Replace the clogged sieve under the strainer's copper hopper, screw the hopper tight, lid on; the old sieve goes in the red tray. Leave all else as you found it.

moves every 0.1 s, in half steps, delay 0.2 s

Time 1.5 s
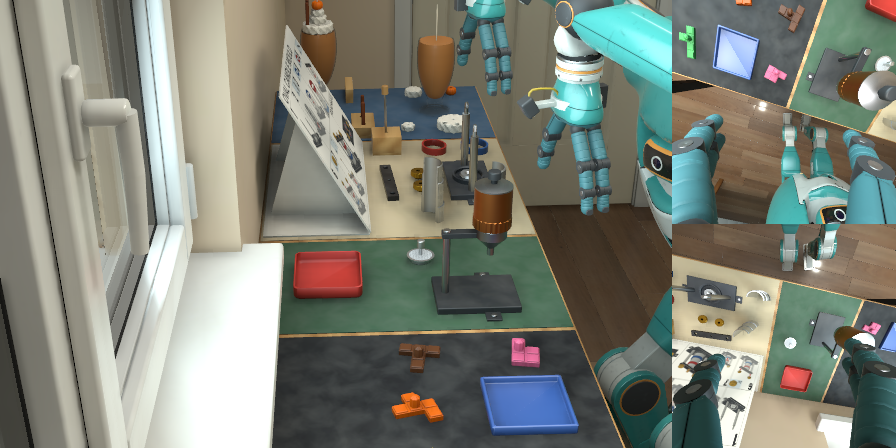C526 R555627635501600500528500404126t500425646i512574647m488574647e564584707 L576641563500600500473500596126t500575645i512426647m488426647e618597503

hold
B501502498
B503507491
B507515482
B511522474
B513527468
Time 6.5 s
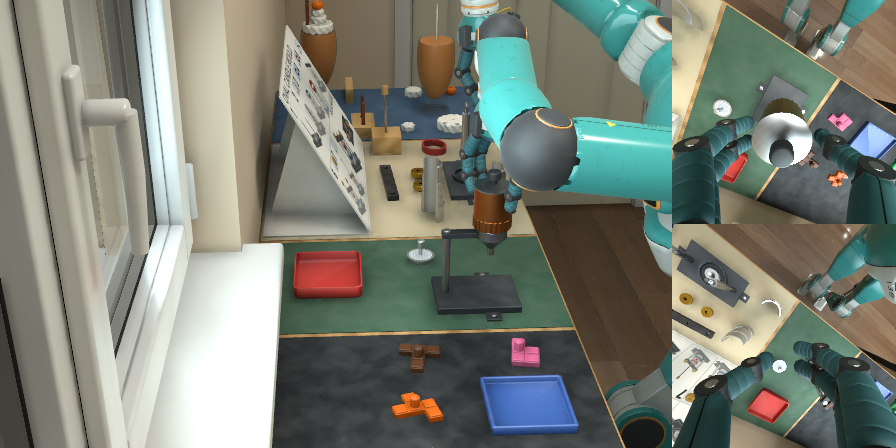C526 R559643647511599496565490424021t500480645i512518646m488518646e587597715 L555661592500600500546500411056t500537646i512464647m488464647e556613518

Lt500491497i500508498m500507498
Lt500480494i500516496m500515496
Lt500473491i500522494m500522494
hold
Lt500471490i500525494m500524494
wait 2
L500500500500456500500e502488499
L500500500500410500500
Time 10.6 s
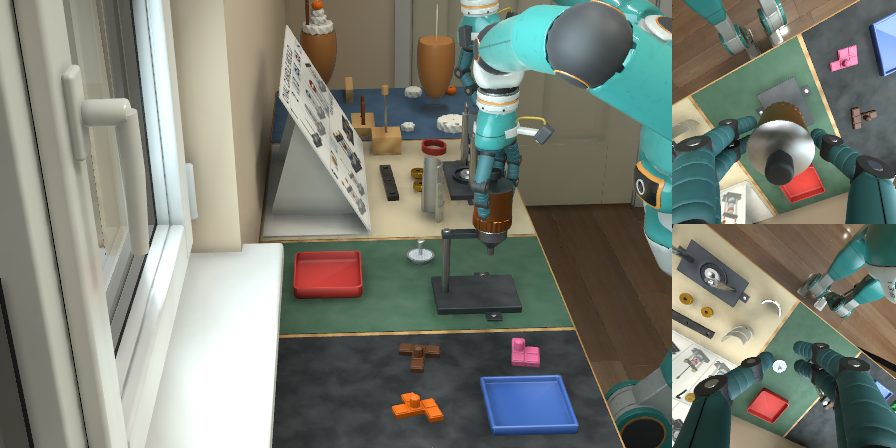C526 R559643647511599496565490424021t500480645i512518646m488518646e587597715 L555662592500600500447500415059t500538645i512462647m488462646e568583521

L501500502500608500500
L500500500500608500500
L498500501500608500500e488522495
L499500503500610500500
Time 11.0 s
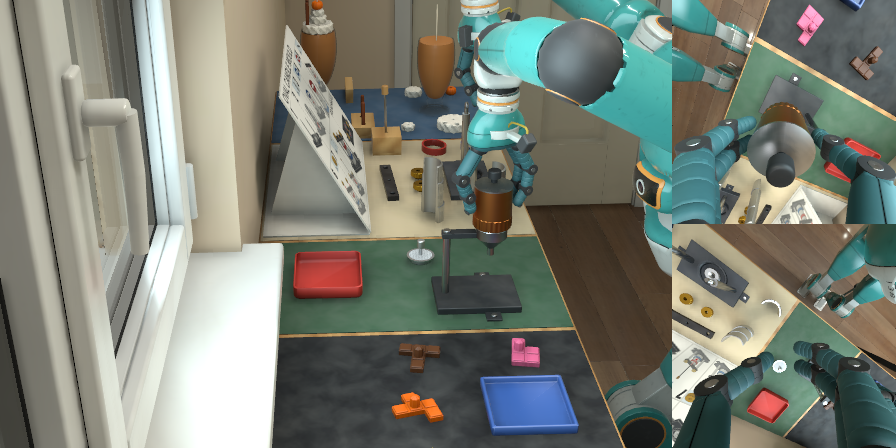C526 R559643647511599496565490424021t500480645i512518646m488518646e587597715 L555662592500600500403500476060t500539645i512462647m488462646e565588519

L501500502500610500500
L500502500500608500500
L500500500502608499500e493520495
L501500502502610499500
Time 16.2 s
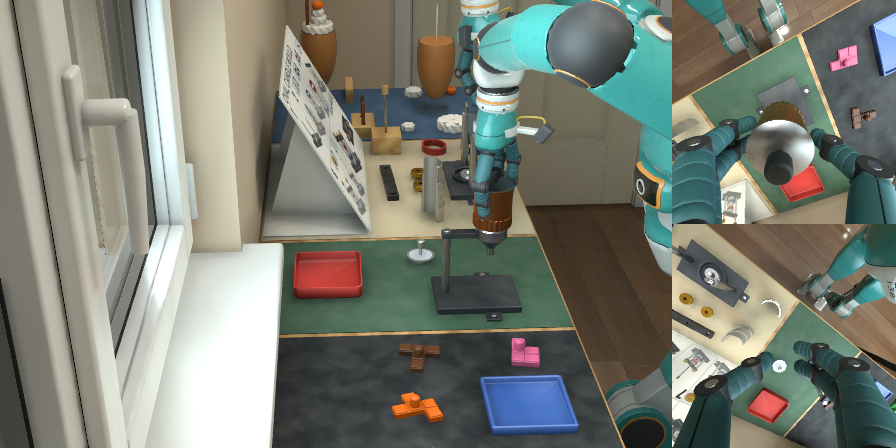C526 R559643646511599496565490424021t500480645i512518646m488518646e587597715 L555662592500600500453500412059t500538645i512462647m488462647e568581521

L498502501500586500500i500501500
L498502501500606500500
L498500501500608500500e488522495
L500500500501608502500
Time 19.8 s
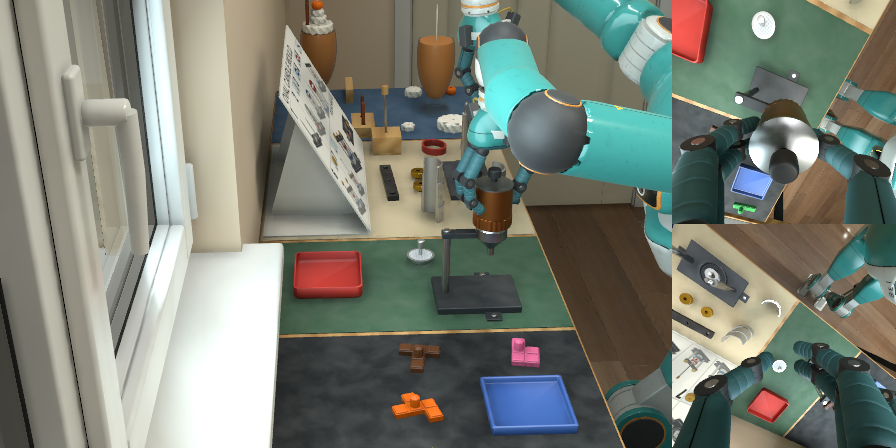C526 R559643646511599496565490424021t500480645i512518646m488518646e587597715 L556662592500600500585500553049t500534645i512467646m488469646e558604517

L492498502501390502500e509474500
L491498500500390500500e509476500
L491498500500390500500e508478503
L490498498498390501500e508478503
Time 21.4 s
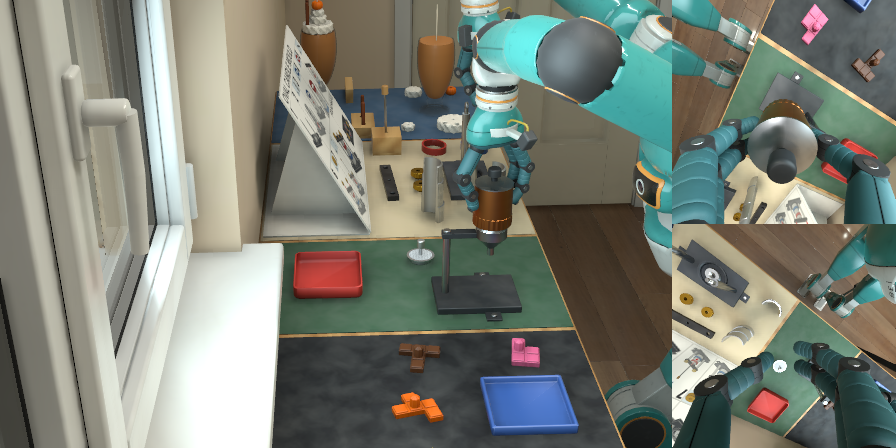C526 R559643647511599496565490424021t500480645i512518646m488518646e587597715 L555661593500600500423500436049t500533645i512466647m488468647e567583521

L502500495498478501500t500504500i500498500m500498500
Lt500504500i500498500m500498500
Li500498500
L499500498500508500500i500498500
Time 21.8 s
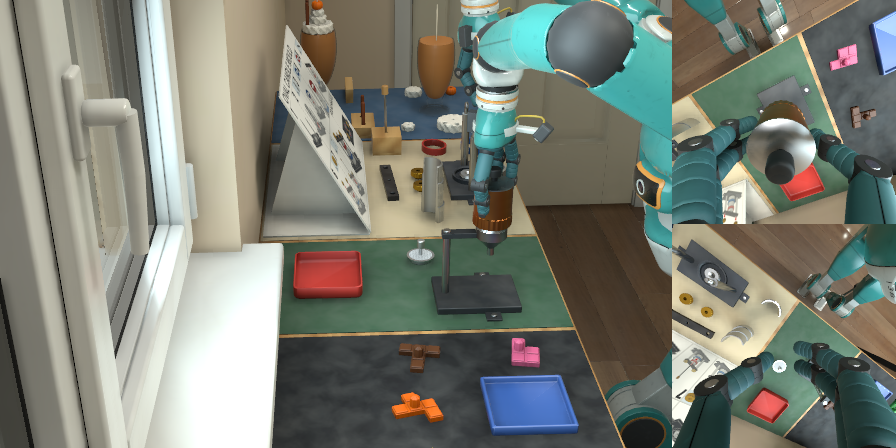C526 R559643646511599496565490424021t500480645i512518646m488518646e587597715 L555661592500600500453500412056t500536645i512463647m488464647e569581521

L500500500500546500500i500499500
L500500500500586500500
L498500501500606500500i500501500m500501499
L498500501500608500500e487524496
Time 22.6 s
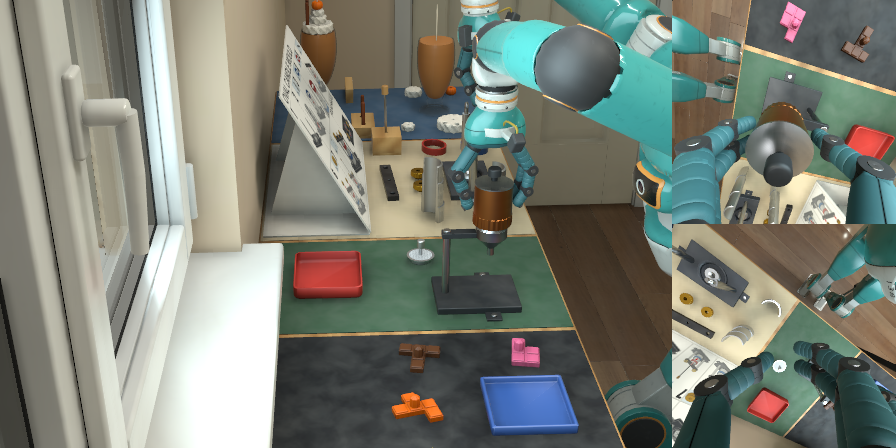C526 R559643647511599496565490424021t500480645i512518646m488518646e587597715 L555661592500600500400500497059t500538645i512462647m488463646e564590519

L501500502500608500500
L501500502500610500500m500501501
L501500502502610499500m500499501
L500500500502608499500e493520495
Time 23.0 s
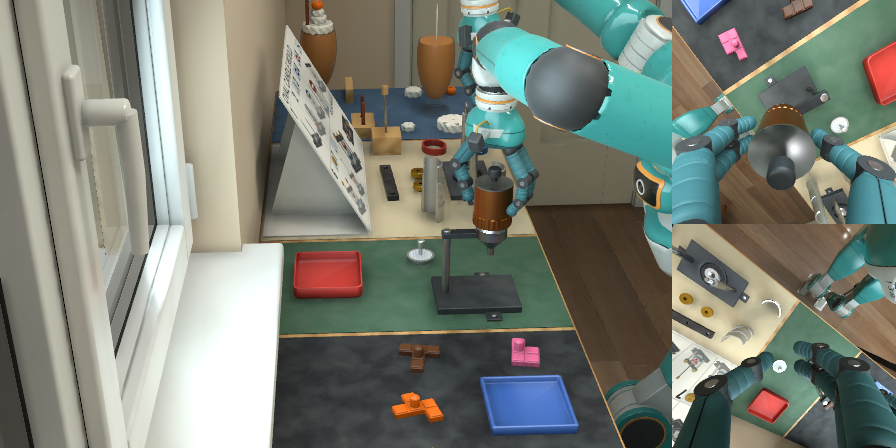C526 R559643646511599496565490424021t500480645i512518646m488518646e587597715 L555661592500600499429500570059t500538645i512462647m488463646e561595518

L500500500501608502500
L501500502501610502500t500501501m500499500
L503500501500610500500
L502500499500608500500e495516498
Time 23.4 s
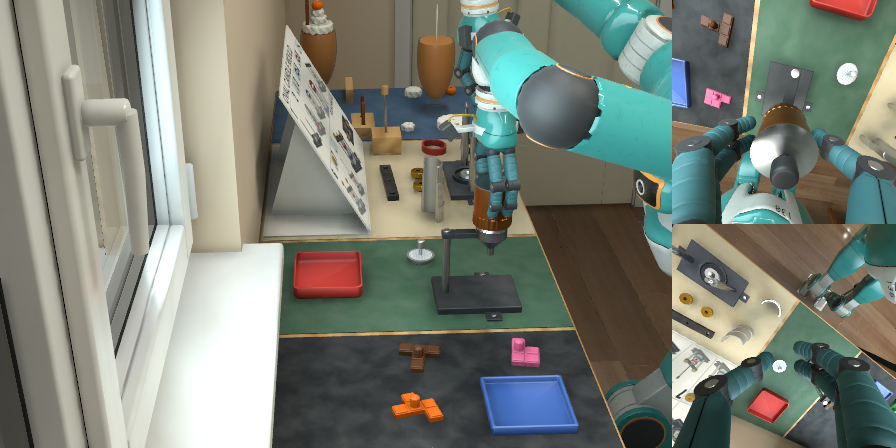C526 R559643646511599496565490424021t500480645i512518646m488518646e587597715 L555661593500600500503500600059t500538645i512462647m488462647e560600518

L501500497500608500500
L500500500500608500500
L500502500500610500500
L500500500500610500500e495516496
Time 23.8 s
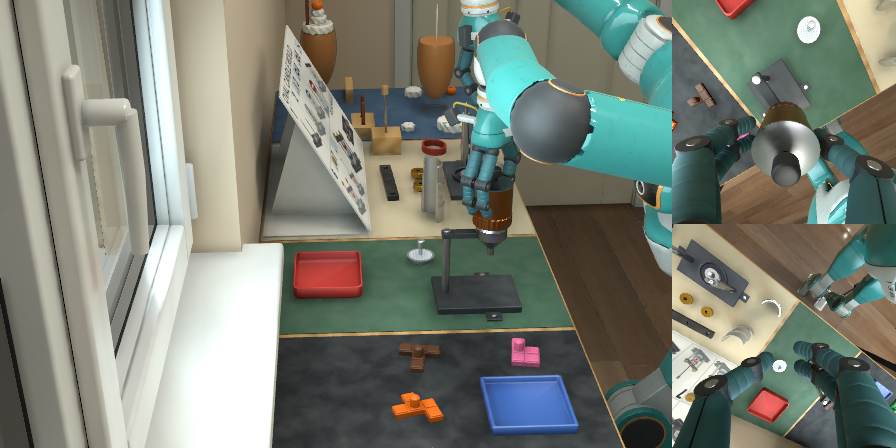C526 R559643646511599496565490424021t500480645i512518646m488518646e587597715 L555661592500600500575500566061t500539646i512462647m488462647e558605517

L501500497500608500500
L502500499500608500500t500496500i500504500m500504500
L500500500500610500500t500495500i500505500m500505500
L497500499500602500500t500495500i500505500m500505500e497512499
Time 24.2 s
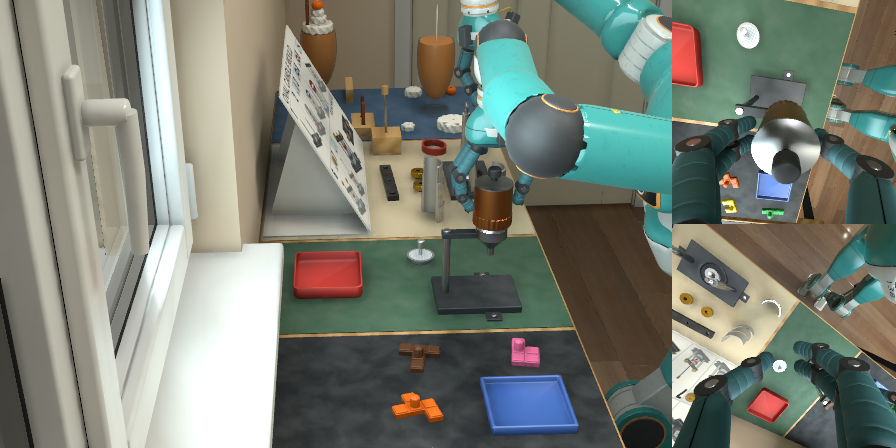C526 R559643646511599496565490424021t500480645i512518646m488518646e587597715 L555661592500600500600500491060t500539646i512462647m488462647e557609517

L499500498500564500500t500495500i500505500m500505500
Lt500499500i500501500m500501500
L500500500t500489497i500510498m500508498
L500500500500492500500t500477493i500519496m500517496
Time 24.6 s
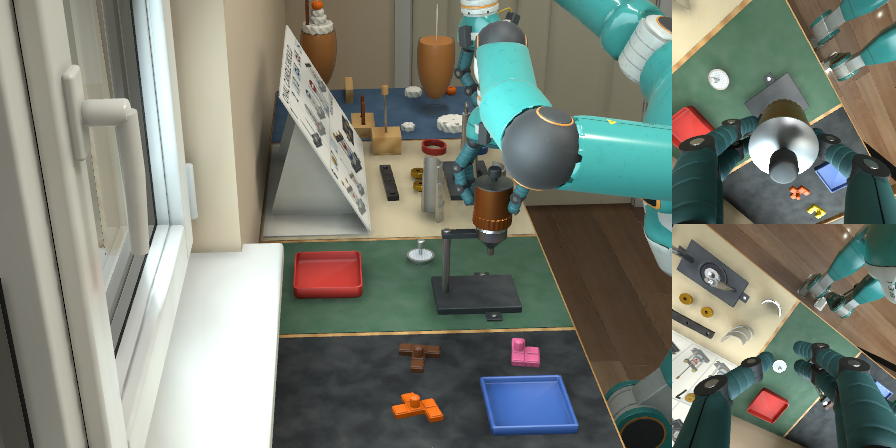C526 R559643646511599496565490424021t500480645i512518646m488518646e587597715 L555661592500600500578500437052t500535646i512465647m488467647e557611517

L500500500500454500500t500470489i500525493m500523493
L501498502500414500500t500471490m500521494
L499498503500396500500t500470490i500525493m500522494
L499496503500390500500e506476499
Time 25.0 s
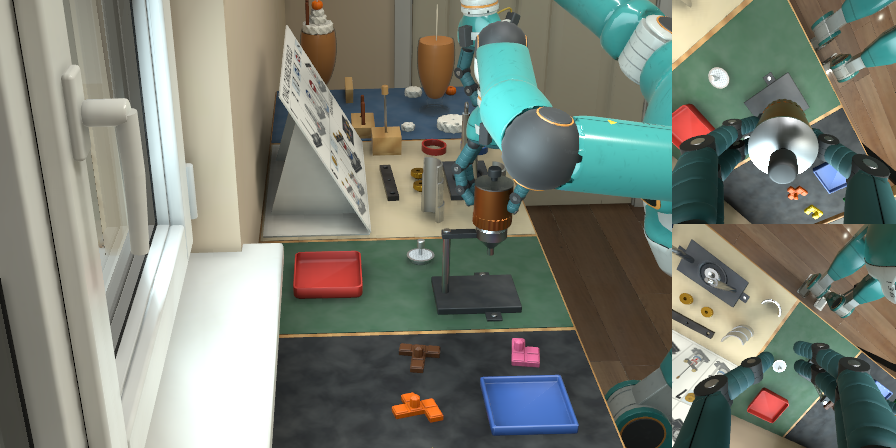C526 R559643646511599496565490424021t500480645i512518646m488518646e587597715 L555662592500600500590500456049t500533645i512466646m488469646e557610517

L497496504500390500500
L497496504500390500500
L496496505500390500500e506478499
L495496503500390500500
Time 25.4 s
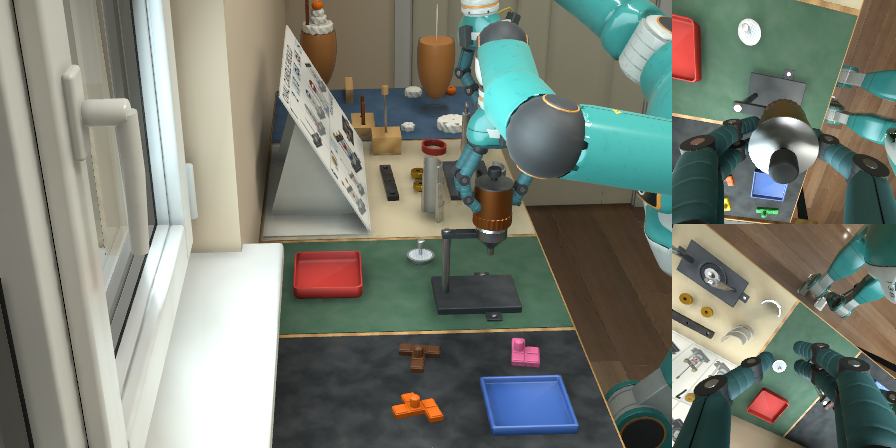C526 R559643646511599496565490424021t500480645i512518646m488518646e587597715 L556662592500600499594500535049t500533645i512467646m488469646e558606517

L493496504501390502500
L492494502501390502500e510472502
L491494500500390500500t500471490i500524494m500521495e512468501
L491494500498390501500
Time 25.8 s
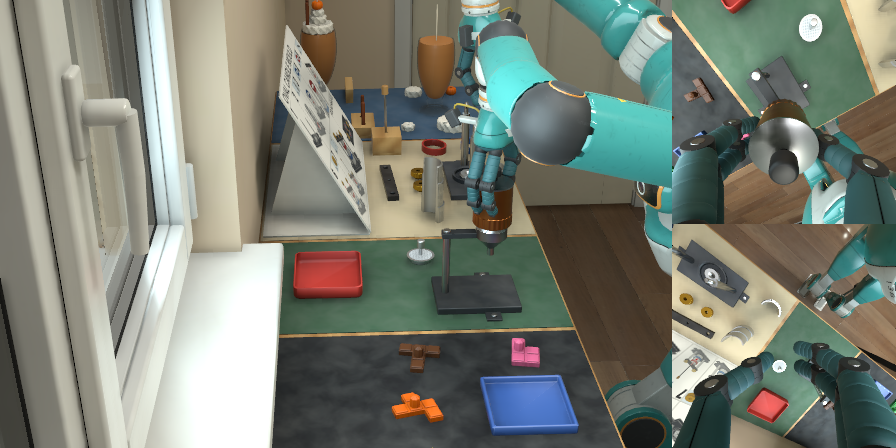C526 R559643646511599496565490424021t500480645i512518646m488518646e587597715 L556661593500600500539500592049t500533645i512467646m488469646e559601518

L490494498498390501500
L489494497499390503500
L491494496499390503500e512472498
L490494494498388501500e513470500
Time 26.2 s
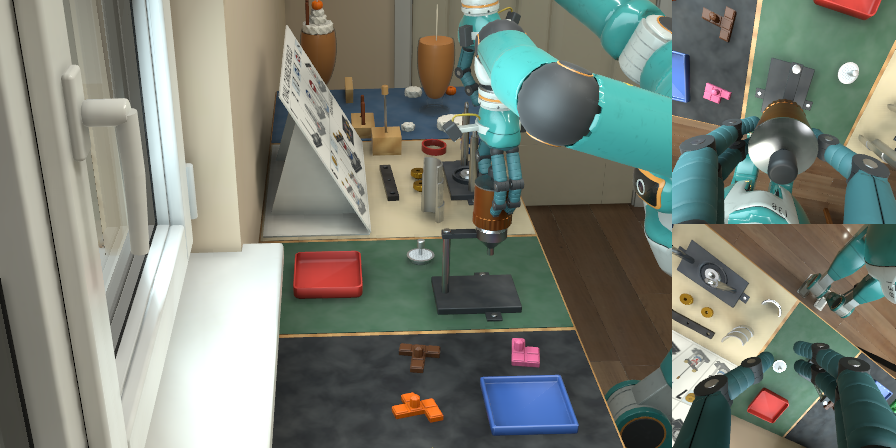C526 R559643647511599496565490424021t500480645i512518646m488518646e587597715 L556661593501600500460501592049t500533645i512467646m488469647e561596518

L492492493498390501500t500472491i500523494m500521494e515468499
L492492493498390501500
L494492492498390501500
L495492491498390501500
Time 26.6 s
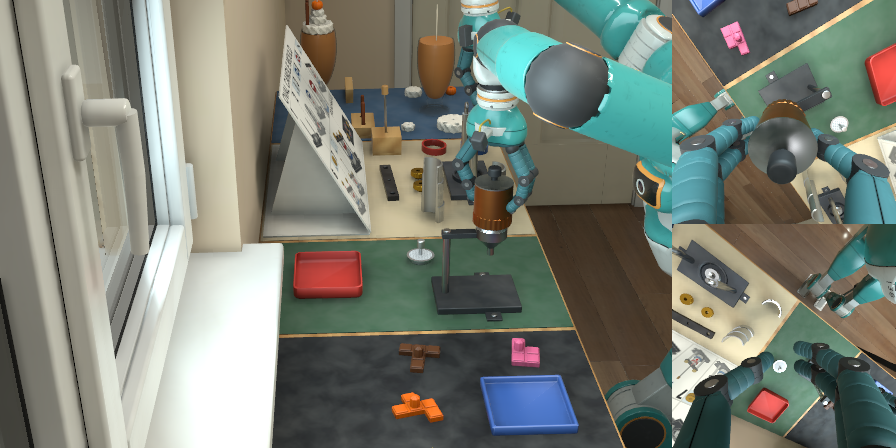C526 R559643647511599496565490424021t500480645i512518646m488518646e587597715 L555661593501600500406500533049t500533645i512466647m488468647e563590519

L497492490498390501500t500473491m500521494e518468500
L497492490498390501500e520466503
L499492494500390500500t500474492m500520495e519468506
L498498496499398498500e515474508
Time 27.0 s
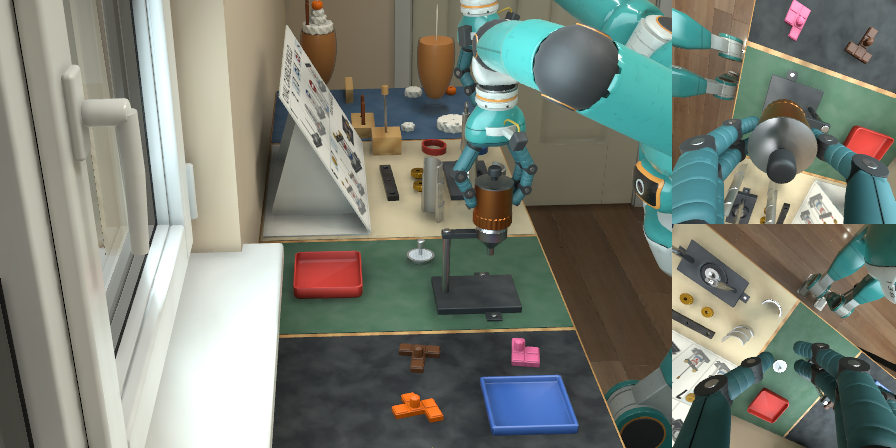C526 R559643647511599496565490424021t500480645i512518646m488518646e587597715 L555660593500600500411500454049t500533645i512466647m488469646e567585520

L499500498497436499500
L501498497498476501500
hold
hold
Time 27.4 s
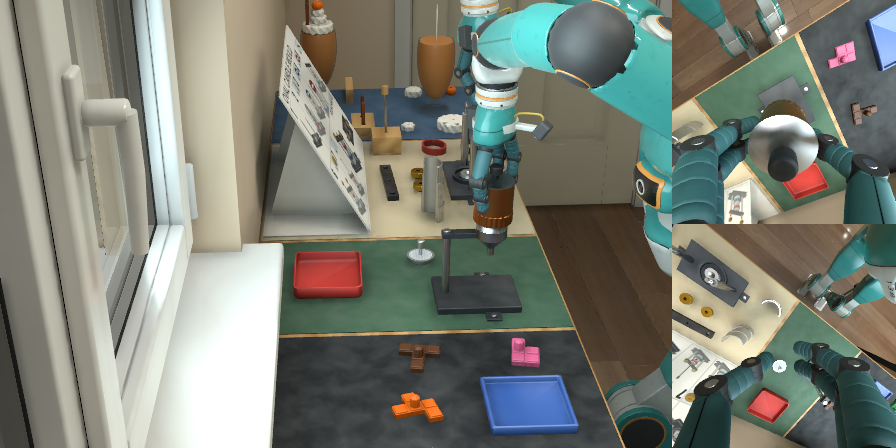C526 R559644647511599496565490424021t500480645i512518646m488518646e587597715 L555660592500600500452500412049t500533645i512466647m488469646e569581521

L500480500
R500500496 L501458497
R499502476 L500432491
R496504453 L502422478e519486472
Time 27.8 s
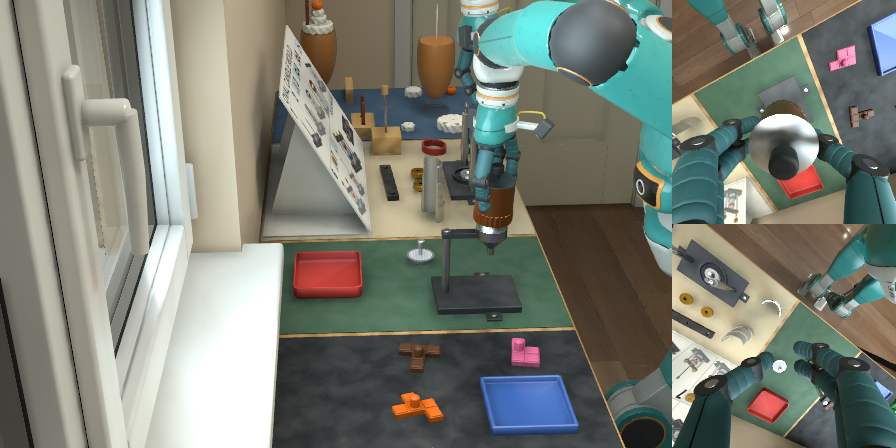C526 R559644646511599496565490424021t500480645i512518646m488518646e587597714 L555657592500600500453500412049t500533645i512466647m488469646e570579520

R492508428 L506442445e518504439
R488510407 L509472412
R490510397 L511490395
R490510397e443486415 L513494394e540526403
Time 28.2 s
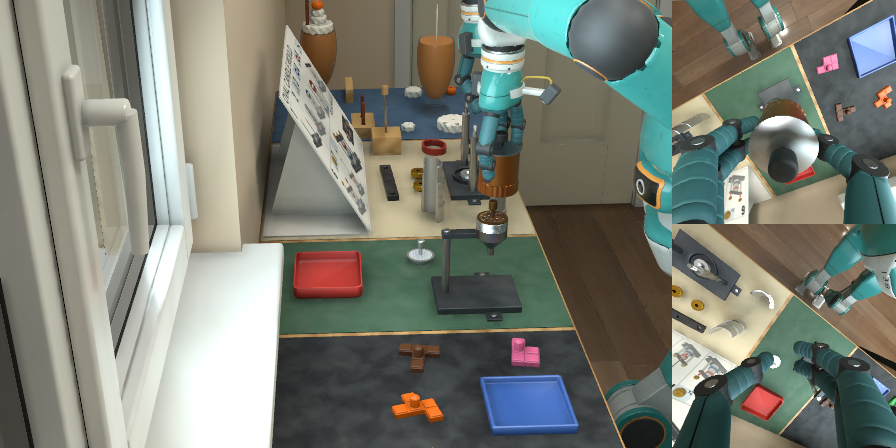C526 R558645635511599496565490424021t500480645i512518646m488518646e576595704 L556644584500600500453500412049t500533645i512466647m488469646e575579508

R490510397e450486411 L512494397e541538405
R490510397e453490409 L512494397e549536412
R489510400e460494410 L510494398e558530421
R490510406e468498413 L509494405e561528430
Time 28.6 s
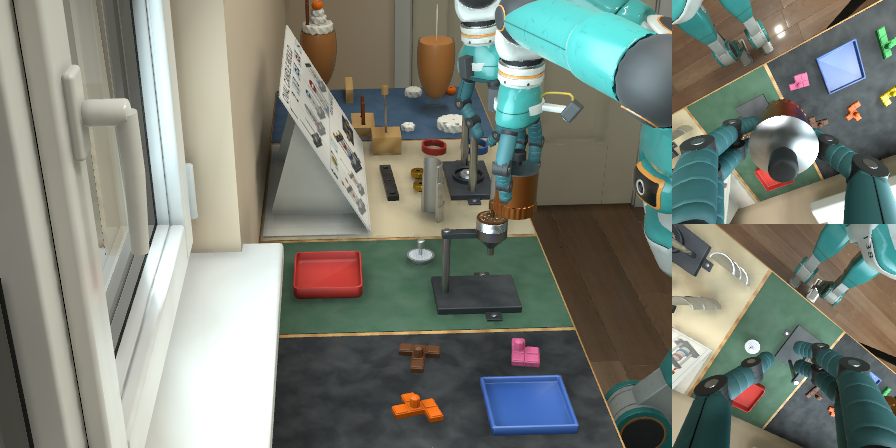C526 R556647612511599497565490424021t500480645i512518646m488518646e565592684 L558643561500600501453500412049t500533645i512466647m488469646e585586487

R494508427e478500431 L508496424e550524449
R495506451e487500453 L506496447
R496502475 L503498476
L501500493
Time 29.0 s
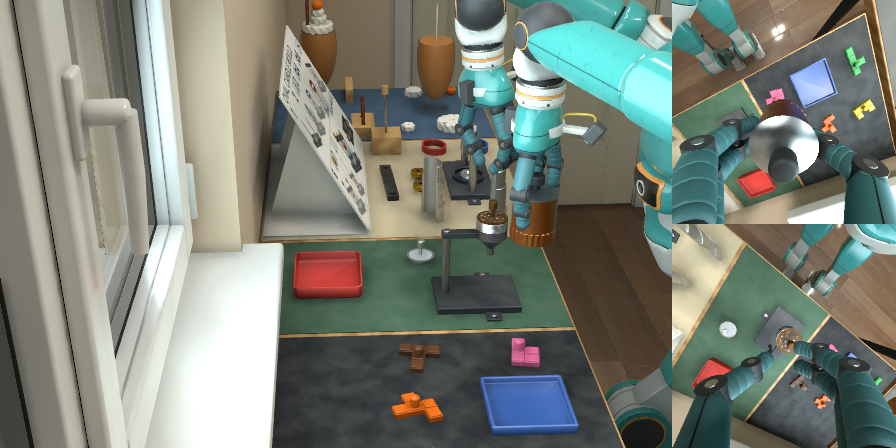C526 R554649594511599497565491424021t500480645i512518646m488518646e560592669 L560642542500600501453500412049t500533645i512466647m488469646e597591475

hold
R501500502
hold
hold
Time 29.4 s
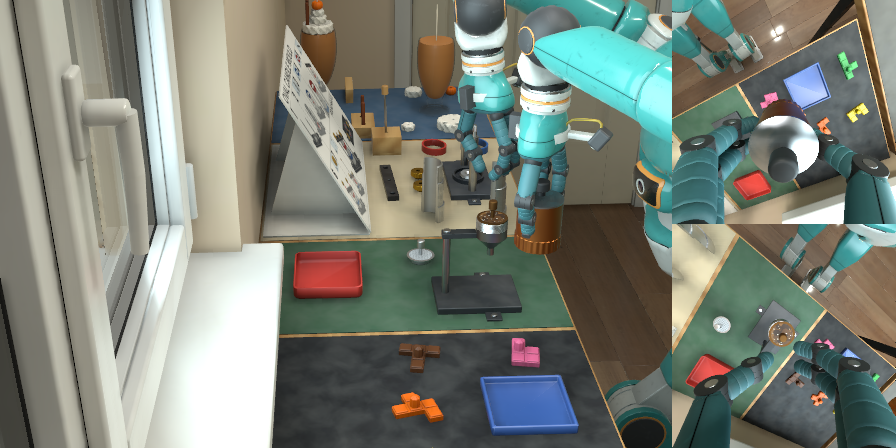C526 R554649592511599496565490424021t500480645i512518646m488518646e559592668 L561642540500600500453500412049t500533645i512466647m488469646e597591474

R502520499
R504540498
R504552498
R504552498t500504500i500497500m500497500
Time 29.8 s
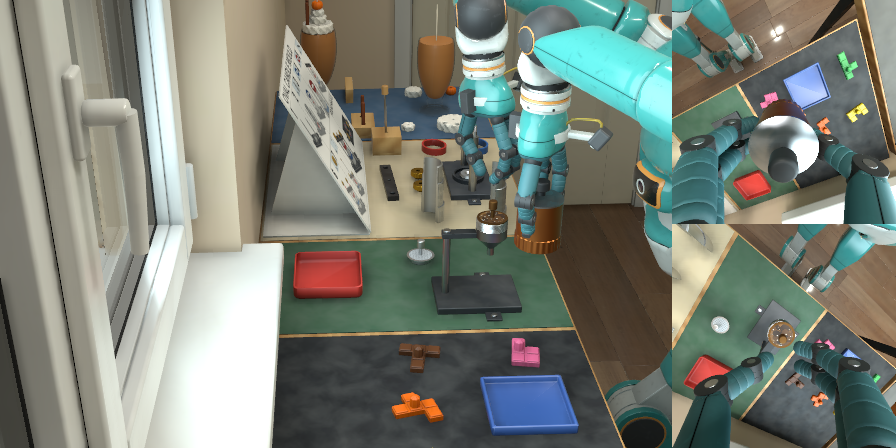C526 R554654592511599496565490424021t500480645i512518646m488518646e558594668 L561642540500600500453500412049t500533645i512466647m488469646e597591474

R504548498i500496500m500496500e492518497
R502538499500498500500t500504500i500496500m500496500e495512498
R500520500t500504500i500496500m500496500
R500506500t500504500i500496500m500496500
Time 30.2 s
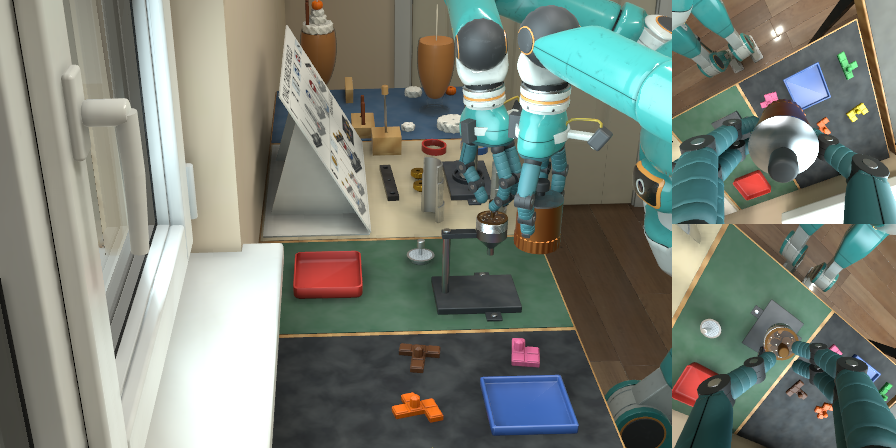C526 R555664591511599497565490425014t500484645i512515646m488515646e557598668 L561642540500600500453500412049t500533645i512466647m488469646e597591474

Rt500504500i500496500m500496500
Rt500504500i500496500m500496500
Rt500499500i500501500m500495500
Ri500501500
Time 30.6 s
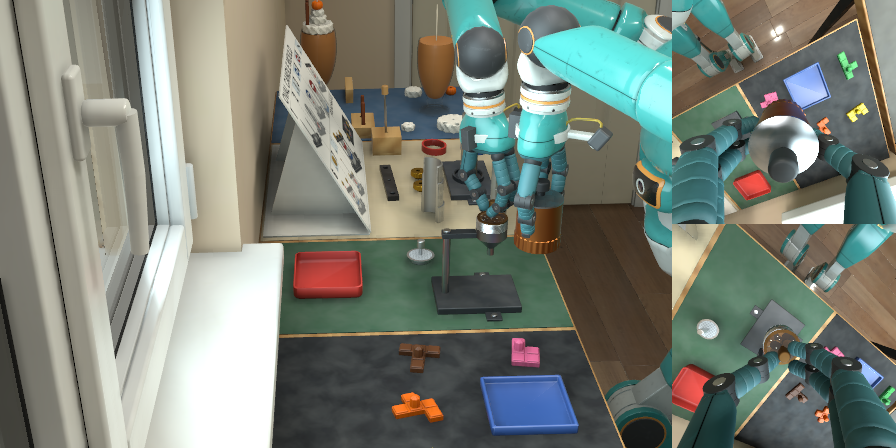C526 R555664591511599497565490425007t500487646i512512647m488511646e556598667 L561642540500600500453500412049t500533645i512466647m488469646e597591474

Rm500495500
Rt500503499i500498499m500500499
Rt500507498i500495499m500498499
Rt500510496i500492497m500496497
